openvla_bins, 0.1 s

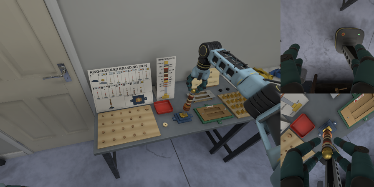R 300 -32 706, 0 71 71, 91 29 -29, 26, tips 19 -21 131, 19 21 131, -19 19 133, -19 -18 133. L -403 337 389, 0 71 71, 98 -15 15, 112, tips 19 66 131, 19 -66 131, -19 -66 131, -19 66 131. Base. Head -12 45. Camera 1523, 0 -71 -71

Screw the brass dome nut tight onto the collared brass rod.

129 129 127 128 140 140 59 128 128 128 128 128 128 128 128 128 128 128 128 128 128 128 128 128 128 255 128 128 128 128 128 128 128 128 128 128 128 128 128 128 128 128 128
